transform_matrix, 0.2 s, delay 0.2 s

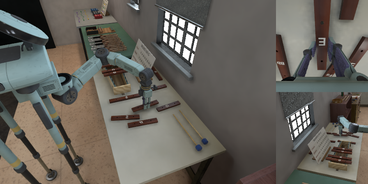R 689 -181 35, 0 0 -100, -8 -100 0, 31. Base. Camera 243 -872 819, 38 68 -63, 87 -50 -1
matrix: 0.997 -0.077 -0.003 0.689 -0.077 -0.997 -0.003 -0.181 -0.003 0.003 -1.000 0.035; gripper: 0.031
base: 0.000 0.000 0.000

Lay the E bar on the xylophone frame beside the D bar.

matrix: 0.990 -0.138 -0.004 0.688 -0.138 -0.990 -0.002 -0.175 -0.004 0.003 -1.000 0.045; gripper: 0.000
